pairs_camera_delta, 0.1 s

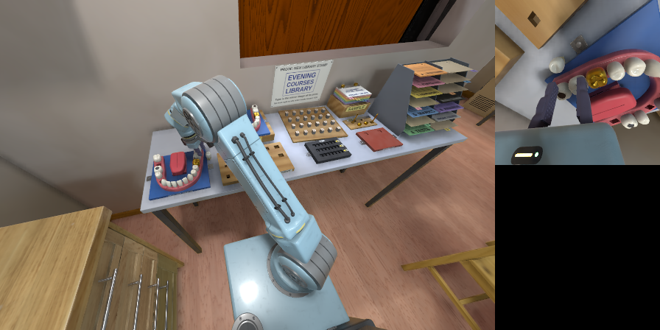R -211 -54 734, 13 60 79, -19 80 -57, 31. Base. Head -14 51. Camera 1534, 0 -63 -78

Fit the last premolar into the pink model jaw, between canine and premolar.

position x=+15 y=-5 z=+22 rotation rx=-1.3 ry=-2.5 rz=+6.8
